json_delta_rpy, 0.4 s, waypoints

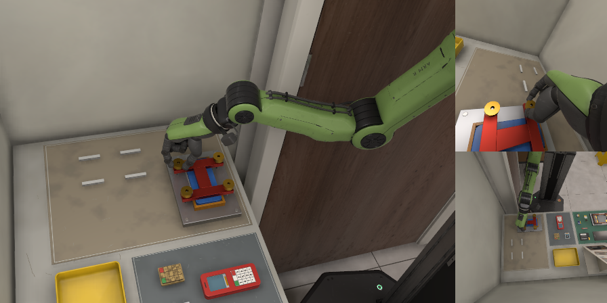R 618 -214 878, 9 13 -99, 93 -36 4, 6, tips 14 32 124, 20 62 125, 6 44 65, -10 42 57. Base. Camera 670 476 1706, -15 -65 -74, -99 10 11

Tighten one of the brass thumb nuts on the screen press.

{"arm": {"position": {"x": -1.4, "y": -4.0, "z": -0.8}, "rotation": {"roll": 6.8, "pitch": -2.4, "yaw": -8.8}, "grip": 0.00, "thumb": {"thumb_x": 8.9, "thumb_y": 25.7, "thumb_z": -10.1}, "index": {"index_x": -0.3, "index_y": -26.7, "index_z": -11.8}, "middle": {"middle_x": 0.0, "middle_y": 0.0, "middle_z": -2.4}, "ring": {"ring_x": 0.0, "ring_y": 1.3, "ring_z": -1.4}}}
